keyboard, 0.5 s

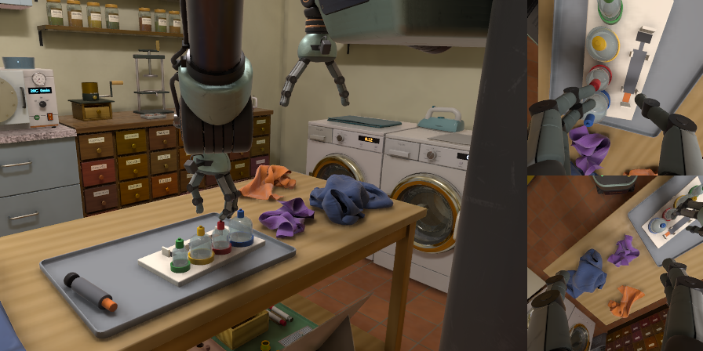R 122 86 984, 0 100 0, -99 0 -17, 126, tips 0 -75 146, 12 74 147, -12 74 147. L -109 326 875, 1 100 0, -85 1 52, 55, tips 0 37 146, 12 -35 144, -12 -36 147. Base. Camera 429, 0 27 96, 100 -2 0

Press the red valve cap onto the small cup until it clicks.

R> d1 f1 w1 L> f4 thumb 0 -2 0 index 0 1 2 middle 0 2 0
